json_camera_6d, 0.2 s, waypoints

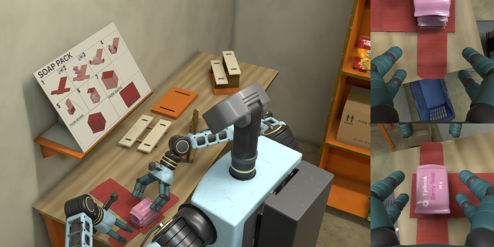R -133 263 1539, -51 86 -6, -74 -41 54, 71, tips 19 -44 131, 19 43 131, -19 44 131, -19 -44 131. L -223 339 1468, 36 44 83, 75 40 -53, 79, tips 19 47 131, 19 -48 131, -19 -47 131, -19 47 131. Base. Camera 2021, -1 -80 -60
{"right": {"position": [-0.133, 0.263, 1.539], "rotation": [-0.433, -0.322, -0.842, -0.740, -0.406, 0.536], "gripper": 0.071, "thumb": [0.019, -0.044, 0.131], "index": [0.019, 0.043, 0.131], "middle": [-0.019, 0.044, 0.131], "ring": [-0.019, -0.044, 0.131]}, "left": {"position": [-0.223, 0.339, 1.468], "rotation": [0.563, -0.806, 0.182, 0.745, 0.400, -0.534], "gripper": 0.079, "thumb": [0.019, 0.047, 0.131], "index": [0.019, -0.048, 0.131], "middle": [-0.019, -0.047, 0.131], "ring": [-0.019, 0.047, 0.131]}, "base": [0.000, 0.000, 0.000]}

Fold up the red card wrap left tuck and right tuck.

{"right": {"position": [-0.109, 0.240, 1.556], "rotation": [-0.460, -0.280, -0.843, -0.740, -0.403, 0.538], "gripper": 0.072, "thumb": [0.019, -0.045, 0.131], "index": [0.019, 0.044, 0.131], "middle": [-0.019, 0.044, 0.131], "ring": [-0.019, -0.044, 0.131]}, "left": {"position": [-0.223, 0.338, 1.468], "rotation": [0.563, -0.806, 0.183, 0.745, 0.400, -0.534], "gripper": 0.080, "thumb": [0.019, 0.048, 0.131], "index": [0.019, -0.048, 0.131], "middle": [-0.019, -0.048, 0.131], "ring": [-0.019, 0.048, 0.131]}, "base": [0.000, 0.000, 0.000]}
